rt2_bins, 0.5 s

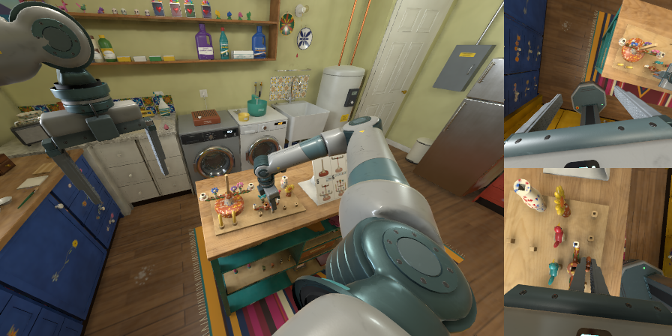R 449 -511 55, -10 -23 -97, -91 42 -1, 11. L 519 -63 430, 0 0 -100, 0 -100 0, 128. Camera 120 -63 682, 59 -55 -59, -68 -73 0

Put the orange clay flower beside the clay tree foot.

0 129 128 150 128 128 128 243 128 128 128 128 128 128 0
